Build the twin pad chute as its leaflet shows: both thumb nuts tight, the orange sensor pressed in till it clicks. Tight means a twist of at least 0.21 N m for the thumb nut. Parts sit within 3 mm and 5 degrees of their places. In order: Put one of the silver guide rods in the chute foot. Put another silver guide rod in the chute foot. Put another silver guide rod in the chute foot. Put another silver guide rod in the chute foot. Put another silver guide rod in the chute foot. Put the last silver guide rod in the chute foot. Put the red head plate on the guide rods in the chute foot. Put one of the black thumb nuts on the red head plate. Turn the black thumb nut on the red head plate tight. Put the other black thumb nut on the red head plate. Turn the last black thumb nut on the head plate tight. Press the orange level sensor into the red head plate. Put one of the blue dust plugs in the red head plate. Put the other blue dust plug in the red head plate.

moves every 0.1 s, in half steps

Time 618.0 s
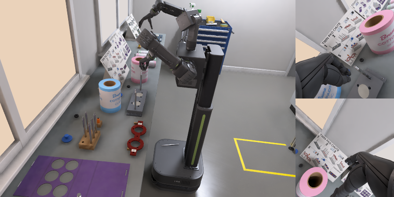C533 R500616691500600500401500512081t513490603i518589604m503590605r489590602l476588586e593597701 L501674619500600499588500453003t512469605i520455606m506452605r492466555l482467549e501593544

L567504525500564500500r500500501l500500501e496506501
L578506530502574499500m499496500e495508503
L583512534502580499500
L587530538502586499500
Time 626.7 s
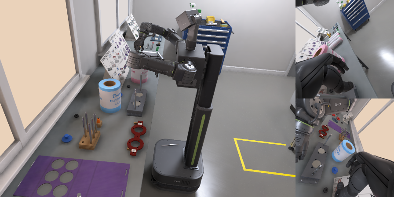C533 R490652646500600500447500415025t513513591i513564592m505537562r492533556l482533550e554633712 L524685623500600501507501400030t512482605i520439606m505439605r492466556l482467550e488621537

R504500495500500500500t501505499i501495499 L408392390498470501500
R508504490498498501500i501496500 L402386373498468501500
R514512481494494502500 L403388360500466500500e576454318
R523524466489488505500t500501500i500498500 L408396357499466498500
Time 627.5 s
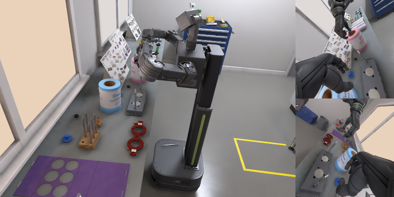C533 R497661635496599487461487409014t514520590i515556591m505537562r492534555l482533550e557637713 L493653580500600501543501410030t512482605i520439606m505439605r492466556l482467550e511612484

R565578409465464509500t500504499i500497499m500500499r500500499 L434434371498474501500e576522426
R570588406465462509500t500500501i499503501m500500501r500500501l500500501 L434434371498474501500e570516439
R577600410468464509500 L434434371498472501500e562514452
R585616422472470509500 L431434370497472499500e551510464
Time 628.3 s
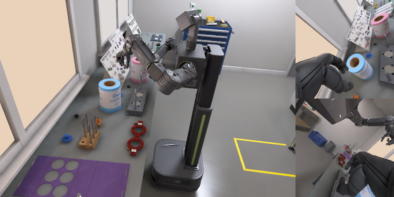C533 R523697609497590457493457410013t514522591i514557591m505536563r492534556l482533550e560654712 L470631537500600501568500427030t512482605i520439606m505439605r492466556l482467550e529617468

R582616486497496499500 L461460423498484501500e513486498
R582614489 L474472446498488501500e510482501
R582616489498496501500 L482480466498492501500e506488501
R582614489498496501500 Le501492502
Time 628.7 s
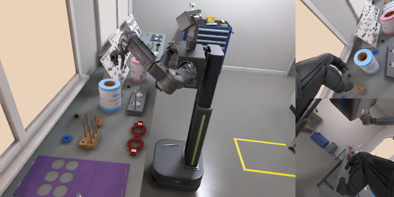C533 R537717606498589455495455411013t514522591i514557591m505536563r492534556l482533550e563662710 L464625526500600501574501432030t512482605i520439606m505439605r492466556l482467550e531616467

R581618492500496500500 L498494494
R582624494502496499500
R583634498507494500500e527568472
R584646507513492501500e527568468
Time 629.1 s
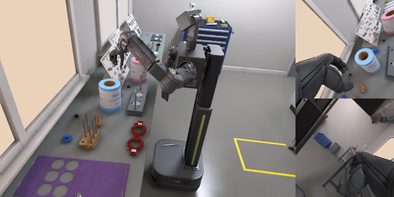C533 R551739605499589455497455411013t514522591i514557591m505536563r492534556l482533550e568673706 L464625526500600500574500433030t512482605i520439606m505439605r492466556l482467550e531615467

R580654516521490503500e519566463
R573654526527488504500e503558462
R561648534531486503500
R550640539535486503500
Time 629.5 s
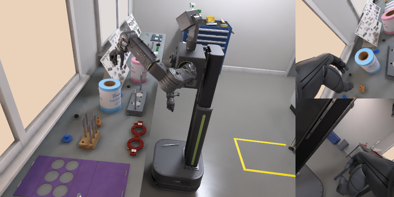C533 R563765608501595467504467406013t514522591i514557591m505536563r492534556l482533551e570684699 L464625526500600500574500433030t512482605i520439606m505439605r492466556l482467550e531615467

R542632542537486502500e465544458
R538626542535488503500e501548458
R532618541535488503500e537550459
R529602536531490503500
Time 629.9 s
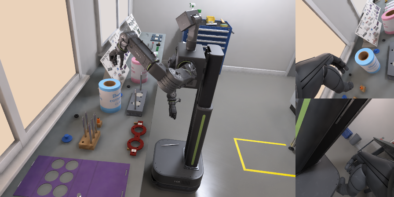C533 R570787615501599487512487402013t514522591i514557591m505536563r492534556l482533551e567692692 L463625526500600500574500433030t512482605i520439606m505439605r492466556l482467550e531615467

R524580530526492502500
R519556521518494502500
R512534514
R506518506506498501500
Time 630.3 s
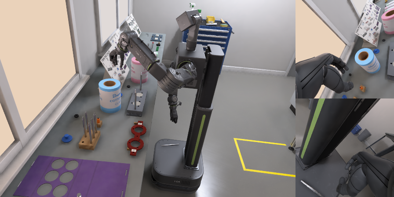C533 R574799619501600499516499401013t514522591i514557591m505536563r492534556l482533551e572697687 L464625526500600500574500433030t512482605i520439606m505439605r492466556l482467550e531615467

R502506503
hold
hold
hold
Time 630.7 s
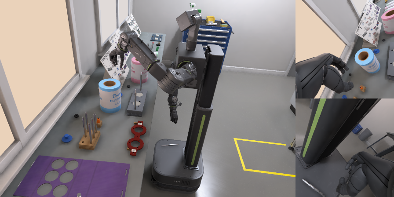C533 R574799619500600500516500401013t514522591i514557591m505536563r492534556l482533551e572697687 L464625526500600500574500433030t512482605i520439606m505439605r492466556l482467550e531615467

hold
hold
R501502502 L502500503
R499502503
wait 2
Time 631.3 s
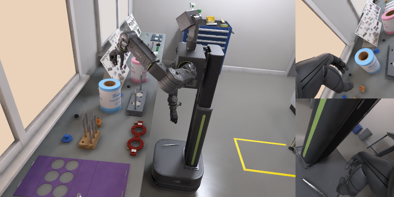C533 R574800620500600500516500401013t514522591i514557591m505536563r492534556l482533551e572697687 L464625526500600500574500433030t512482605i520439606m505439605r492466556l482467550e531615467

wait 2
R502502499 L503502501
R503510501e504512499 L503510501e500508500
R501522502e504524499 L503520501e500520500
R500536500e503536501 L503532501e500534500
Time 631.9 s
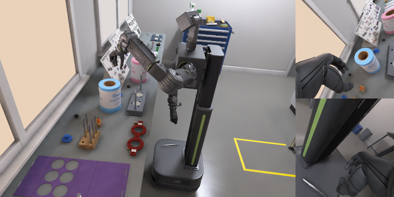C533 R574801620500600500516500401013t514522591i514557591m505536563r492534556l482533551e572699687 L464627526500600500574500433030t512482605i520439606m505439605r492466556l482467550e531617467

R500546500e499546498 L503544501e500544500
R502556499e492552496 L503556501e502552499
R503560501e491556494 L503560501e501556497
R501560502e492556496 L503558501e499556498
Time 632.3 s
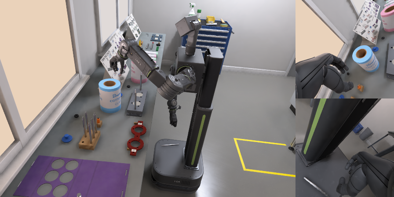C533 R574810620500600500516500401013t514522591i514557591m505536563r492534556l482533551e571707686 L464636526500600500574500433030t512482605i520439606m505439605r492466556l482467550e531625467

R501556502e496554498 L501552502e498554501
R500552500e500552500 L501550502e498552501
R500552500e500552500 L503550501e500552500
R502550499e501552502 L503550501e500550500
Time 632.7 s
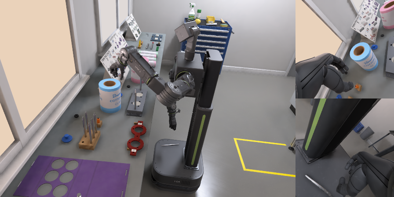C533 R574820620500600500516500401013t514522591i514557591m505536563r492534556l482533551e571716686 L464645526500600500574500433030t512482605i520439606m505439605r492466556l482467550e531634467

R503552501e501552502 L503550501e500552500
R503552501e500552500 L503552501e500554500
R501552502e500552500 L504550502e500552500
R500552500e497552499 L503552501e500552500
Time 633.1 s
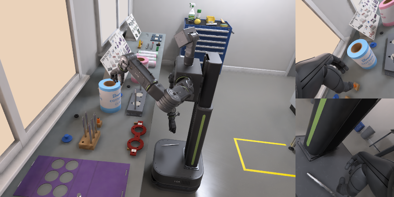C533 R574829620500600500516500401013t514522591i514557591m505536563r492534556l482533551e571726686 L464654526500600500574500433030t512482605i520439606m505439605r492466556l482467550e531643467

R500550500e500552500 L503550501e498552501
R500552500e499552498 L501552502e498552501
R501550502e500550500 L501548502e498550501
R501550502e500550500 L503548501e500550500
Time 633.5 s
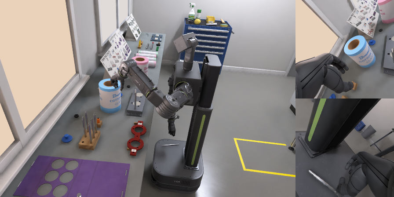C533 R574838620501600500516500401013t514522591i514557591m505536563r492534556l482533551e571734685 L464663526500600500574500433030t512482605i520439606m505439605r492466556l482467550e531652467

R501548502e501550502 L503546501e500548500
R500550500e500552500 L503550501e500550500
R502548499e501552502 L503548501e498550501
R502552499e500552500 L503550501e498552501
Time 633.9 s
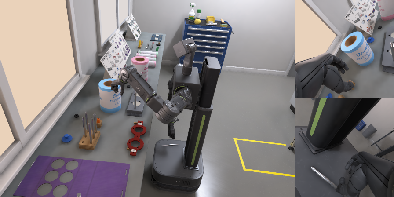C533 R574847620500600500516500401013t514522591i514557591m505536563r492534556l482533551e571743686 L464672526500600500574500433030t512482605i520439606m505439605r492466556l482467550e531661467

R500552500e500552500 L503550501e498552501
R500552500e500552500 L501550502e500552500
R500548500e504550502 L501548502e498550501
R501542502e509548506 L503540501e499546503
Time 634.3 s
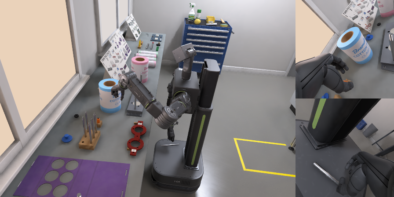C533 R574855620500600500516500401013t514522591i514557591m505536563r492534556l482533551e571752686 L464680526500600500574500433030t512482605i520439606m505439605r492466556l482467550e531670467

R503532501e510540508 L503532501e498538504
R500520500e506526506 L503520501e499526503
Re501512502
hold
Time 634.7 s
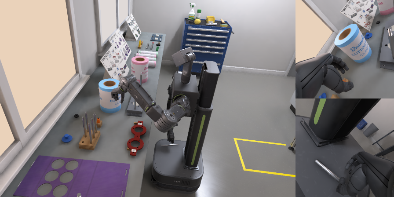C533 R574859620500600500516500401013t514522591i514557591m505536563r492534556l482533551e572757687 L464685526500600500574500433030t512482605i520439606m505439605r492466556l482467550e531675467

hold
R499510498
R496520498500502500500
R492532496
